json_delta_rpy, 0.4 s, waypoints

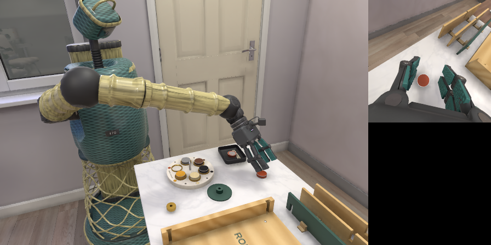R 654 486 70, 57 33 -76, 50 -86 0, 56. Camera 1235 9 574, -86 28 -43, 33 94 -6

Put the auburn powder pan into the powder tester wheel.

{"arm": {"position": {"x": -3.2, "y": 3.0, "z": -34.7}, "rotation": {"roll": 0.3, "pitch": -0.3, "yaw": 0.5}, "grip": 0.41}}
